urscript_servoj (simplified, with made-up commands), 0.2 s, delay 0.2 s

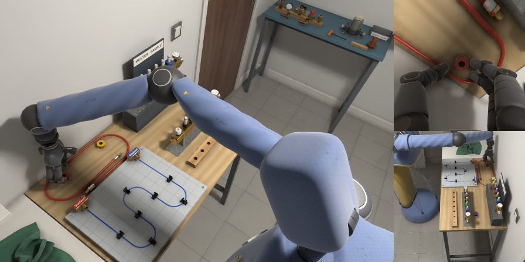R joints 97 -6 -117 59 -68 18 18, 898 186 46, 3 0 -100, -76 65 -2, 45, tips 0 -34 176, 15 33 178, -15 33 178. Torso joints 736. Camera 85 301 1118, 45 -49 -75, -67 -74 9
servoj([1.6912, -0.1113, -2.0360, 1.0323, -1.1949, 0.3109, 0.3163])
rq_move(179)
set_thumb([0.000, -0.034, 0.176])
set_index([0.015, 0.033, 0.178])
set_middle([-0.015, 0.033, 0.178])
set_torso([0.736])

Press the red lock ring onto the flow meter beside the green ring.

servoj([1.6674, -0.1124, -2.0417, 1.0291, -1.1815, 0.2933, 0.3180])
rq_move(178)
set_thumb([0.000, -0.035, 0.176])
